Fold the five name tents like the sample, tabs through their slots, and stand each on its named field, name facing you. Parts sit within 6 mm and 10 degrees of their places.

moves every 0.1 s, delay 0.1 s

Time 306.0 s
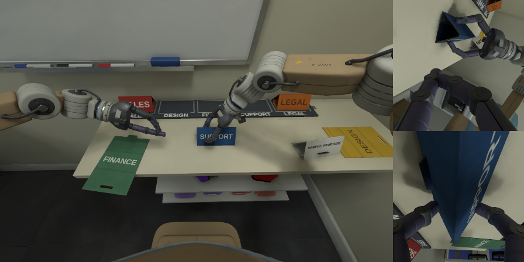C550 R508608342450587500503501400044t500468645i500529646e581528302 L467585330592540502536414535000t500480639i500468658e375543279 E500550

R501500535501500500500t500504500i500494499 L488493500500501501500t500489491i500513499
R501500522t500501499i500497499 Lt500489491i500510500
R501499509t500499500i500500499
Rt500497500i500502500 Lt500490492i500510499
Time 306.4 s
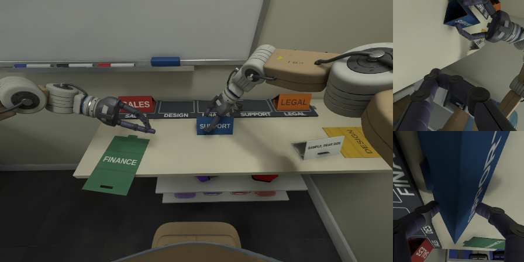C550 R508608354450587499503501400045t500468646i500529646e569531303 L461583331591541502537414535000t500479639i500468658e373540276 E500550

Rt500495500i500504500 Li500514498
Rt500493500i500508501 L501499499
Rt500497500 Li500513498
R501499498i500504500 Lt500489491
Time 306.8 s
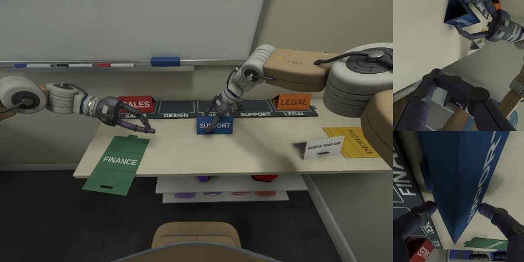C550 R508608354450587500503502400057t500462646i500535646e568531303 L461583331591541502538414535000t500478639i500470657e373540276 E500550

R501498498t500498500i500504500 Li500514498
R501484498504495496500t500485500i500515500 Li500515498
R500468498509490491500t500474500i500527500 Lt500489489i500513499
R501466496512486488500t500467499i500535498 Lt500492492i500516499
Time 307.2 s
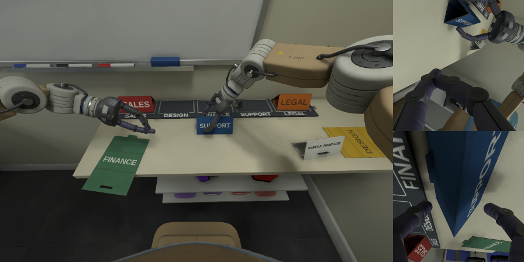C550 R508604354454589501508506401076t500453646i500545647e568528303 L461583331591541502538414535000t500476638i500469657e373540276 E500550

R503472495514484486500t500468493i500537490 Lt500491491i500513500
R505482494515484485500t500472488i500531487 Li500516499
R505488494515483485500t500481489i500519489e486474491 Lt500492492i500514499
R506491494515483485500 Lt500491492i500514499
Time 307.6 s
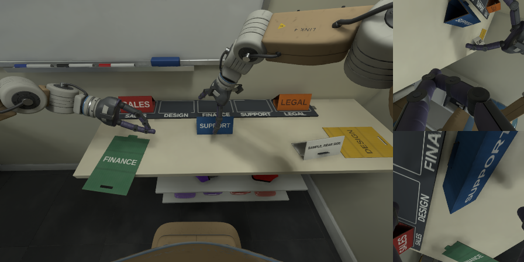C550 R509594353471595512534522409126t500413638i500587638e564514300 L461583331591541502538414535000t500477638i500468657e373540276 E500550

R506493493515483485500t500499499 Lt500490492i500513498
R506494493515483485500t500499499
R506495494515483485500 Lt500492493i500513498
R505496494515483485500e491492494 Lt500491492i500516498
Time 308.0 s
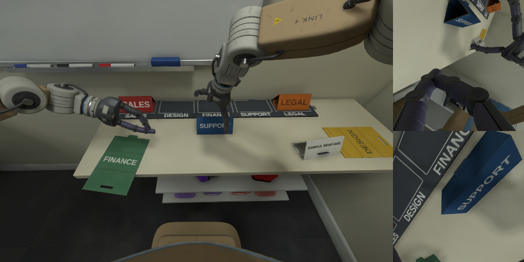C550 R512592351487595529562530427126t500407634i500593634e560504296 L461584331591541502538414535000t500476638i500469657e373540276 E500550

R506497493515484485500e491494495 Lt500492493i500514499
R506498493515484485500 Li500517498
R506498494515483485500 Lt500492492i500514500
R505500494515483485500e492502499 Lt500491492i500517499
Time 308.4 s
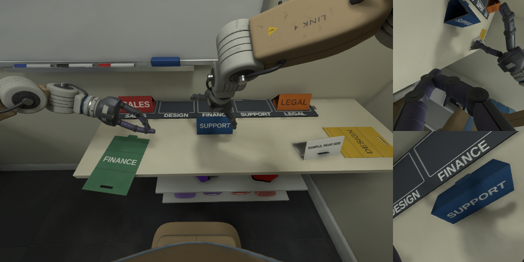C550 R514591349498588548584528453126t500406633i500593634e556499293 L461583331591541502538414535000t500476638i500469657e373540276 E500550

R506500494515484486500e497510505 Lt500492492i500514500
R506501495515484486500e497512506 Lt500491491i500514499
R506502495516483485500e495515507 Lt500491492
R505502494516483485500e494516507
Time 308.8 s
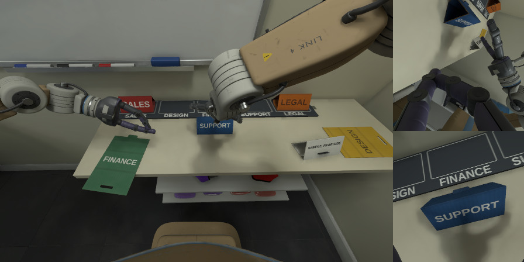C550 R516591348501574567597515481126t500406633i500593634e555501294 L461583331591541502538414535000t500477638i500468657e373540276 E500550

R505502494514484486500e489512503 Lt500488490i500514498
R504501496510489490500e490506500 Lt500491493
R502500498 Lt500490492
Lt500492493i500514498
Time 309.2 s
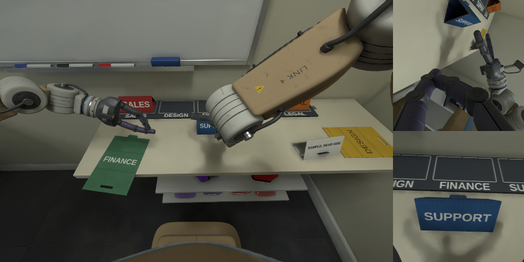C550 R518592347498562579600500502126t500406633i500593634e551505295 L461583331591541502538414535000t500476638i500468657e373540276 E500550

Lt500493494i500517497
Li500514499
Lt500493493
R502498499 Lt500491492i500513500
Lt500493493
R502499498
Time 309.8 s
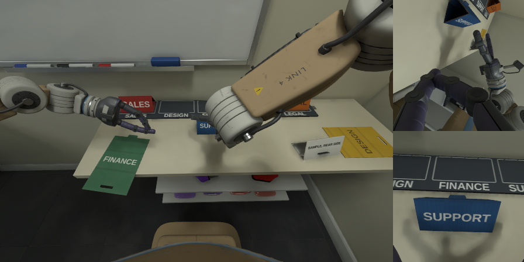C550 R518592347499562579600500502126t500406633i500593634e551505295 L461583331591541502538414535000t500476637i500468657e373540276 E500550

Lt500491492i500515499
Lt500491493i500514498
Lt500489490
R501502501 Lt500492493i500514498
R501511507e506517509 Lt500492493
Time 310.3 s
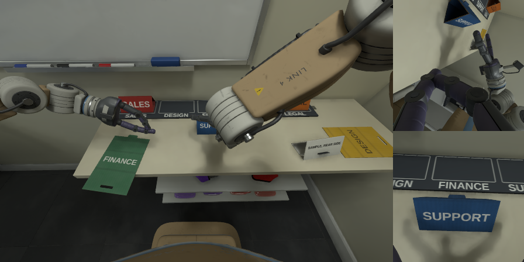C550 R518592347499562579600500502126t500406633i500593634e551505295 L461583331591541502538414535000t500475637i500468657e373540276 E500550

R500518511e510527513 Lt500492494
R500521512e510532513 Lt500490491i500517497
R501521512e510528510 Lt500493494i500513499
R501521512e508526508 Lt500493493i500514499
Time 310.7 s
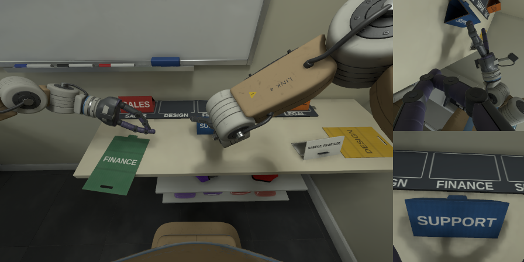C550 R518599351499562579600499502126t500406633i500593634e554515299 L461583331591541502538414535000t500475637i500468656e373540276 E500550

R500517509t500510507i500490507e506522506 Lt500493493i500513500
R501509504t500512509i500487509
Rt500512508i500488508 Lt500493493i500517498
Rt500507505i500492505 Lt500492493i500516498
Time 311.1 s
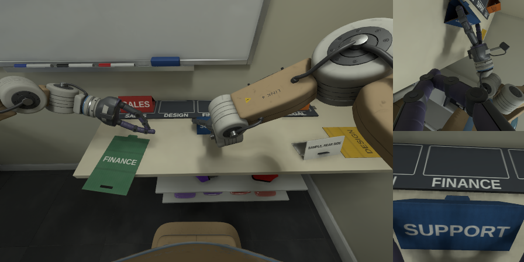C550 R518607356499562579600499502126t500414639i500586639e556523301 L461583331591541502538414535000t500475637i500467657e373540276 E500550

Rt500501500i500496502 Li500514499
Rt500503501i500490504 Lt500493494
Rt500506502i500487505 Li500516498
Rt500507503 Lt500492492i500516498
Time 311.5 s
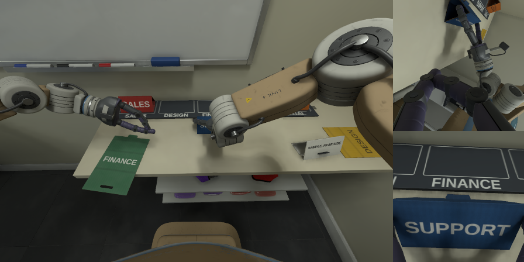C550 R518607356499562579600499502126t500415640i500583641e556523302 L461583331591541502538414535000t500475637i500468657e373540276 E500550

R506494500t500509504i500488505 Li500513499
R521483502i500489505 Lt500493494i500513499
R538476503 Lt500493494
R552482501e556486498 Lt500492494i500516498
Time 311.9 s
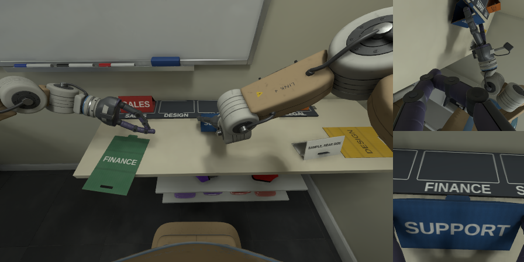C550 R524602356499561579600500502126t500417640i500583641e561520302 L461583331591541502537414535000t500475637i500468656e373540276 E500550

R560490500e572500494 Lt500492493i500513499
R563494500e579507486 Lt500493494i500513499
R562496501e577513479 Lt500492492
R559497506e572516469 Lt500492493
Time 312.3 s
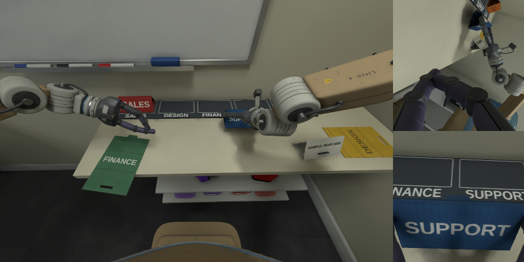C550 R549598357499562579600500502126t500417640i500583641e590518299 L461583331591541502538414535000t500475637i500468656e373541276 E500550

R551498515e557519471 Lt500493494i500517498
R531499529e526516487 Li500513499
R514500541e499509502 Lt500492493i500514499
R503499544 Li500517498
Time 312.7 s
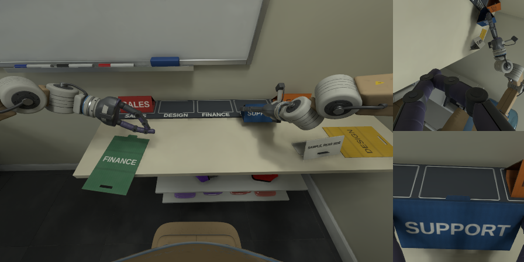C550 R567598367499562579600500501126t500417640i500583641e612524289 L461583331591541502538414535000t500475637i500468656e372541276 E500550

R499499537 Lt500494494i500513499
R499499519 Lt500493493i500514499
R499498504 Lt500492493i500517498
R499498499 Li500513499
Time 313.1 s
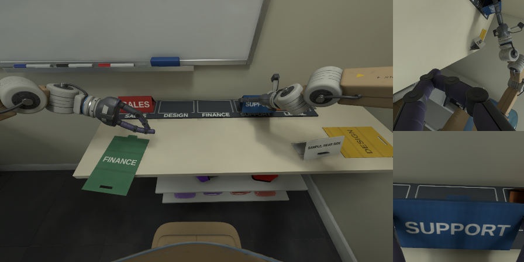C550 R568599379499562579600500502126t500417640i500583641e607526292 L461583331591541502538414535000t500475637i500468656e372540276 E500550

Lt500493494i500514499
R499500503 Li500513499
R499504512 Lt500492492i500514499
R499507519 Lt500492493i500517498
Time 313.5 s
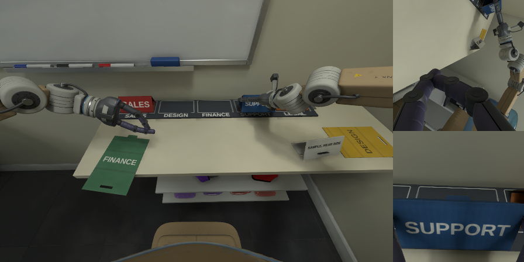C550 R567599381499562579600500502126t500417640i500583641e606526293 L461583331591541502538414535000t500475637i500468656e372540276 E500550

R499509520 Lt500490491i500513499
R499508516 Lt500493494i500514499
R499507507 Li500517497
R500506501 Lt500492494i500514498
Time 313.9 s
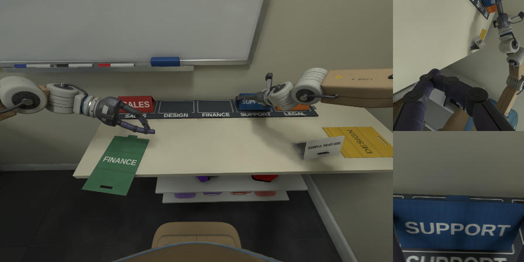C550 R567603389499562579600500502126t500417640i500583641e601530296 L461583331591541502538414535000t500475637i500468656e372540276 E500550

Lt500494495
Rt500504502i500493503 Lt500494494i500513499
Rt500501501i500499501 Lt500492493i500513500
Rt500498499i500502499 Lt500494494
Rt500496497i500503497 Lt500494495
Rt500492494i500507495 Lt500492493i500515499
Rt500491493i500509494 Lt500492494i500516498
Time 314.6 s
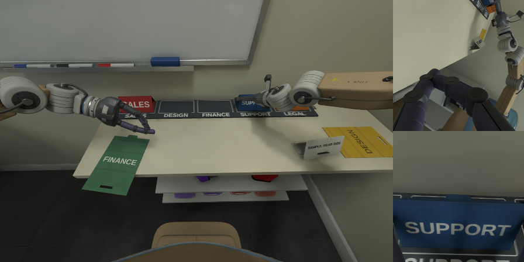C550 R567605389499562579600499502126t500414639i500586639e600532297 L461583331591541502538414535000t500475637i500467657e372540276 E500550

Rt500494496i500507496 Lt500492493i500514498
Ri500503498 Lt500494495i500516497
Lt500494494i500517498
Li500513499
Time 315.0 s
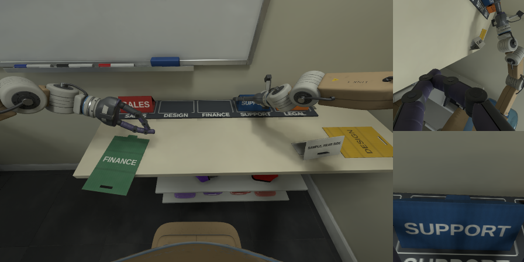C550 R567605389499562579600500502126t500406633i500593634e600532297 L461583331591541502538414535000t500475637i500467656e372540276 E500550

Li500513500
Lt500493493
Lt500493494
Lt500493494
Li500516498
R500498499 Li500514498
R499498499 Lt500492494i500516498
Lt500493494i500517498
Li500513499
Lt500492492
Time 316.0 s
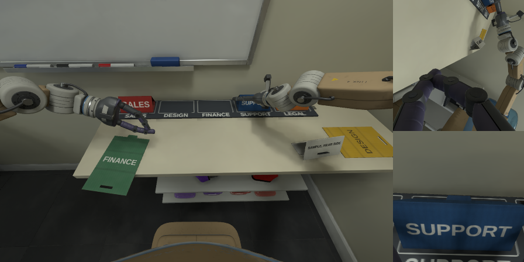C550 R566605389499562579600500502126t500406633i500593634e600532297 L461583331591541502538414535000t500475637i500468656e372540276 E500550

R501498498 Lt500494494i500513500
R501493490
R501486480 Lt500494494i500515499
R500479473 Lt500493494i500514498
R501474470 Lt500491493i500515498
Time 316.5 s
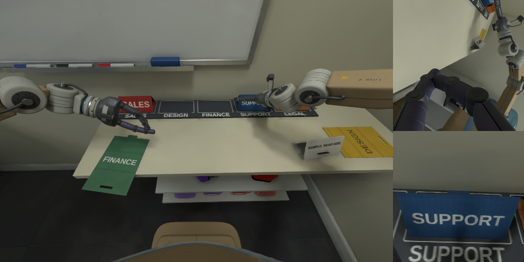C550 R567601384499561579600500502126t500406633i500593634e603529295 L461583331591541502538414535000t500476637i500468657e372540276 E500550

R501469468 Lt500492494i500513498
R501466467t500504504i500496503 Lt500492493i500514498
R511475464494498499500t500513509i500488508 Lt500494495i500514498
R524488460488494498500t500514509i500488508 Lt500494495i500514499
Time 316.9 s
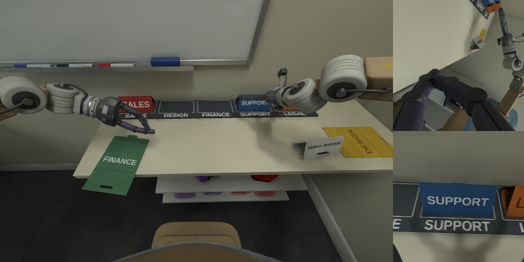C550 R567588370498562579600500503126t500408635i500592635e611521289 L461583331591541502538414535000t500474637i500468656e372540276 E500550

R531497459485492498500t500514508i500487508
R532499458483492498500t500510506i500489507e526492469 Lt500493493
R531499458483492498500t500508503i500490504e522493470 Li500514500
R531499458483491498500i500499500e519495471 Lt500493494i500514499
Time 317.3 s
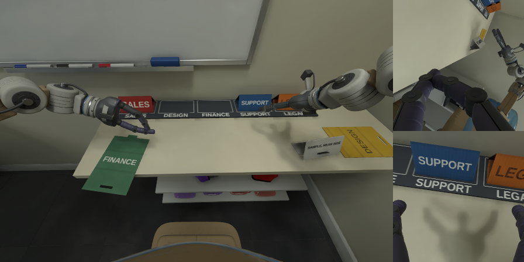C550 R580587352492577563599498514126t500425646i500577645e623516275 L461583331591541502538414535000t500474636i500467656e372541276 E500550

R532499458483491498500t500498499i500496502e517500473
R531499459484492498500t500495499i500497501e513501477 Lt500494494
R520499471489495498500t500501500e507501487
R508499487494498499500t500505502i500495502e501499498 Lt500492494i500514498
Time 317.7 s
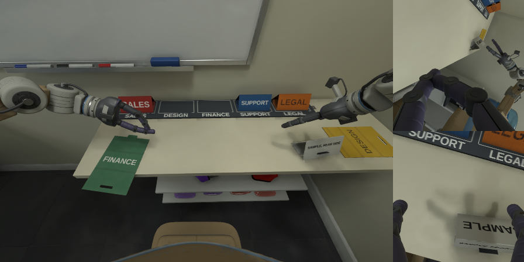C550 R593588335488589544596500527126t500424645i500572647e632516262 L461583331591541502538414535000t500475637i500468656e372541276 E500550

Rt500504501i500499500 Lt500492494i500517497
Rt500503501i500496501 Li500514498
Rt500505502i500491502 Li500514499
Rt500500499i500500499 Lt500491492 B500495500
